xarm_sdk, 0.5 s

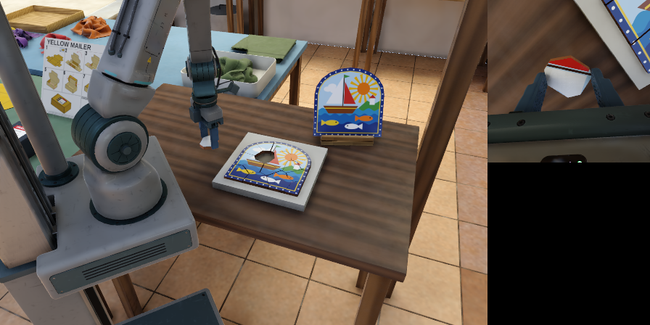R 320 224 73, 0 0 -100, 12 -99 0, 57. Base. Camera 65 -648 690, 30 73 -62, 91 -41 -3
arm.set_servo_cartesian([320.1, 223.6, 72.7, -179.8, 0.1, 6.8])
arm.set_gripper_position(441)
base.move(0.0, 0.0, 0.0)

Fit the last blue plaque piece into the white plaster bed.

arm.set_servo_cartesian([430.5, 143.7, 71.0, -179.8, 0.3, -22.4])
arm.set_gripper_position(361)
base.move(0.1, 0.0, 0.0)
